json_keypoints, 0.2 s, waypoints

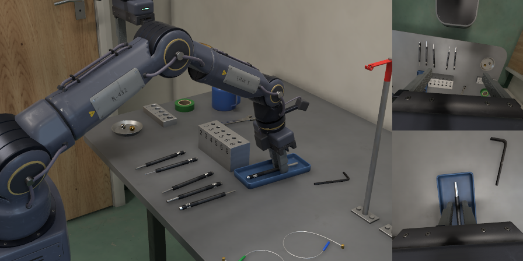R 709 -186 19, 26 -4 -97, -15 -99 0, 20. L 444 42 312, 0 0 -100, 0 100 0, 110. Camera -129 -1014 713, 51 73 -46, 82 -58 -1
{"right": {"points": [678.4, -181.2, 134.4, 712.3, -166.7, 18.5, 706.2, -206.1, 18.6]}, "left": {"points": [444.1, 42.3, 431.5, 443.9, 107.3, 311.6, 444.0, -22.7, 311.5]}}

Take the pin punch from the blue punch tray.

{"right": {"points": [679.0, -181.9, 135.4, 710.9, -176.4, 19.4, 708.0, -196.5, 19.4]}, "left": {"points": [443.8, 42.1, 431.6, 443.7, 107.1, 311.6, 443.9, -22.9, 311.6]}}
